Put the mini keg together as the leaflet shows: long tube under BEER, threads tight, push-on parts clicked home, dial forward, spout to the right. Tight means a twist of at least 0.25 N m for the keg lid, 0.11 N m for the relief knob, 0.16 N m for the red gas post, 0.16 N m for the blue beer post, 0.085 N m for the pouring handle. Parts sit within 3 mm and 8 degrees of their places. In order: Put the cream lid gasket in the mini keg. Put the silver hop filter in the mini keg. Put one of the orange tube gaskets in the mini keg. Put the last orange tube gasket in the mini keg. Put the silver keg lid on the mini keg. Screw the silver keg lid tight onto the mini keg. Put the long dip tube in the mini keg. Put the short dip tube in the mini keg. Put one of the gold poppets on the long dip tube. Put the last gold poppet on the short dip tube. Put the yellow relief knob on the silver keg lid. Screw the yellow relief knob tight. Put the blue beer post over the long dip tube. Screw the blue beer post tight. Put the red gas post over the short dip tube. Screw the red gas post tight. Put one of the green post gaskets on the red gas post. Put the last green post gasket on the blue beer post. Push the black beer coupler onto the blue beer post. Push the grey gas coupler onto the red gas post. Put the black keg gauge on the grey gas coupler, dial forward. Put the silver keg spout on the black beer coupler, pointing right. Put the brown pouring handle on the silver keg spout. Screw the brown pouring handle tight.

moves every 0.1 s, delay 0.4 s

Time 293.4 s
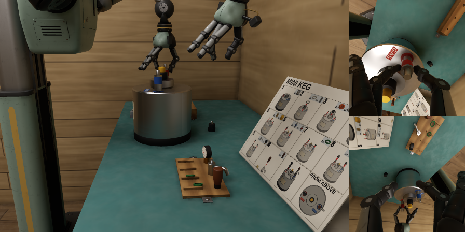C516 R537512453482595525419500442039t500471645i523602629m500527647r477600631e482428401 L493533537500600500594500534023t500522645i523401633m500481647r477398629e476432604

L499499501500549499500i500507505r500507505
L499499502500548500500r500507505e498494499
L499498502500549500500i500504503r500507504
L500498501500549499500i500505503r500507504
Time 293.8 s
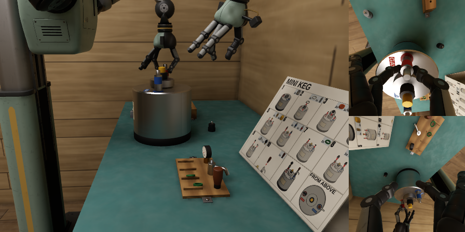C516 R537512453482595525419500442039t500471645i523602629m500527647r477600631e482428401 L493533537500600500592500461020t500520644i523405636m500482646r477404635e476430602

L500499501500548499500i500504502r500506504
L500499501500549499500i500501501r500507504e498493496
L500498501500549499500i500502501r500505502
L500498501500549499500i500503501r500502501
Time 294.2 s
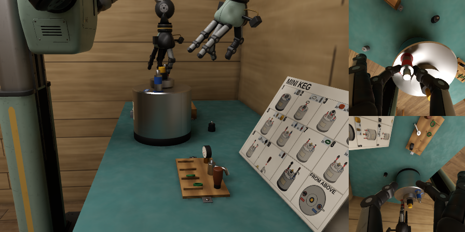C516 R537512453482595525419500442039t500471645i523602629m500527647r477600631e482428401 L493533537500600500533500406020t500520644i523413641m500482646r477414641e475428602

L501499501500549500500i500501500r500502500
L501499500500549500500i500502501r500503501e498493495
L501498500500549499500i500504502r500503501
L501498500500549499500
